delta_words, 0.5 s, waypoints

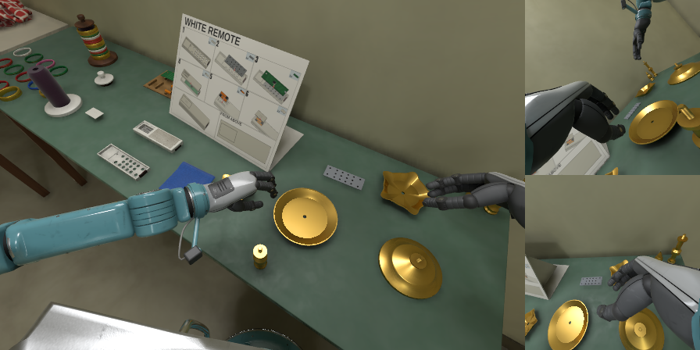R 303 375 232, -73 63 28, 60 37 71, 42, tips 15 18 124, 21 75 126, 4 76 125. L 4 461 276, 55 79 27, -69 61 -39, 22, tips 15 -28 124, 21 -65 125, 4 -66 125. Base. Head 11 54. Camera 565, 0 81 59, 100 0 0

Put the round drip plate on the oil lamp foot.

R left 50 down 40 away 40 tipnear 21 cw 4 tipright 7 close 21t501515498i500487498m500491499 L left 6 down 34 near 28 tipaway 3 cw 9 tipright 3 open 1i500499500m500500501 B500500500
